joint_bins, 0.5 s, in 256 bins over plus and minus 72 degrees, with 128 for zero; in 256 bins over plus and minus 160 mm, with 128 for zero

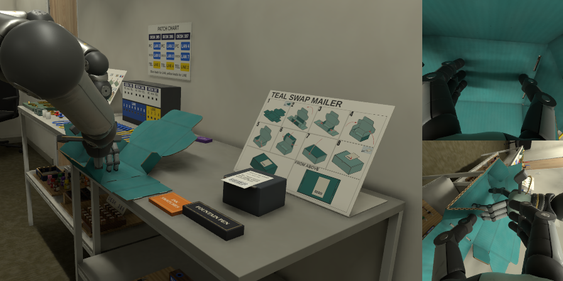R joints 69 68 -104 123 -5 6 59, 461 -77 102, 31 86 -41, 13 39 91, 59, tips 0 -39 145, 23 37 146, 0 37 146, -23 38 147. L joints 96 12 -116 90 -65 6 79, 518 38 20, 0 0 -100, 0 100 0, 99, tips 0 59 146, 23 -57 146, 0 -57 147, -23 -58 147. Torso joints 752. Base. Camera 82 -1060 367, 61 76 -22, 78 -62 4

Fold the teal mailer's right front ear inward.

128 128 128 127 128 128 128 118 128 128 128 128 128 128 128 128 128 128 128 128 128 128 128 128 128 128 128 200 128 128 127 128 128 128 128 128 128 128 128 128 128 128 128 128
